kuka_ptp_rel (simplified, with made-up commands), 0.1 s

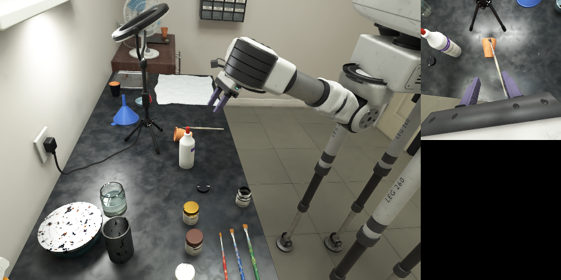R joints -16 111 91 128 -84 -95 -128, 589 -250 131, 46 15 -87, 29 -96 -2, 48. Torso joints 472. Camera 720 575 577, -13 -80 -58, -99 9 9

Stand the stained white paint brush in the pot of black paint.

PTP_REL {A1 2.74, A2 -0.29, A3 2.45, A4 -0.39, A5 1.20, A6 -0.43, A7 -3.23}
GRIP(43.9)
SET_torso({t1 1.8})
